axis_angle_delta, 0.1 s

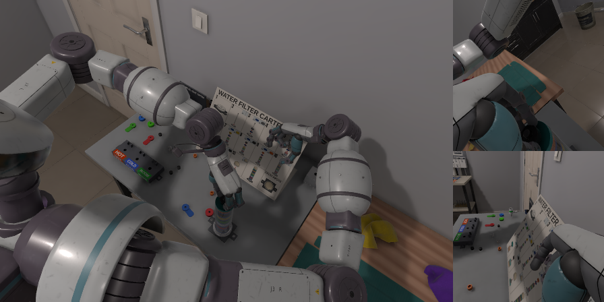R 614 -420 243, -33 33 -88, 71 71 0, 39, tips 22 17 145, 22 98 146, 9 54 93. L 375 -303 256, -1 -4 -100, 54 84 -4, 24, tips 22 -36 153, 34 -80 155, 8 -80 154. Base. Camera -24 -402 1063, 57 15 -81, 31 -95 4

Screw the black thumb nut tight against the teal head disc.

right position: 0.0 0.0 0.0; gripper: 3.9; thumb: 0.0 0.0 0.0; index: 0.0 0.0 0.0; middle: 0.0 0.0 0.0
left position: 0.0 -0.1 0.1; rotation: 0.02 0.02 -1.00 18.8; gripper: 0.9; thumb: 0.1 -1.3 -0.3; index: -0.1 0.7 -0.2; middle: 0.1 0.6 -0.2
base: 0.0 0.0 0.0
